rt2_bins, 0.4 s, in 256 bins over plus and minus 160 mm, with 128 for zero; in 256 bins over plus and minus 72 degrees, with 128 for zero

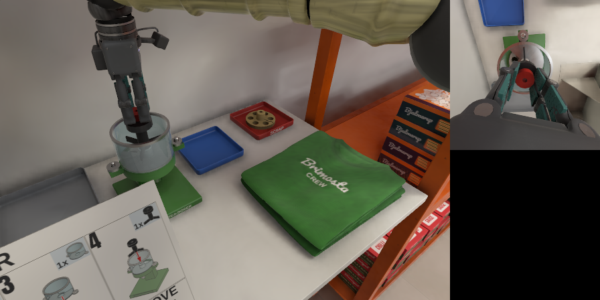R 856 59 256, 0 1 -100, -98 19 0, 31. Base. Camera 314 109 558, 71 -32 -63, -43 -90 -2

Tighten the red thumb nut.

0 129 128 128 128 128 128 141 128 128 128
